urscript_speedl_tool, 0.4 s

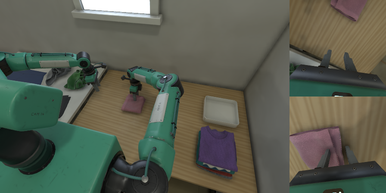R -108 850 704, -4 99 -13, 24 14 96, 46. L -338 698 669, 10 99 -4, 6 -5 -100, 38. Base. Camera 871, -4 77 64, 100 5 0

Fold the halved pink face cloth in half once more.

speedl(in_tool([0.000, -0.001, 0.005, 0.01, 0.00, 0.00]), a=5) # right
rq_move(148) # right
speedl(in_tool([0.000, 0.000, 0.000, 0.00, 0.00, 0.00]), a=5) # left
rq_move(166) # left
set_base([0.000, 0.000, 0.000])
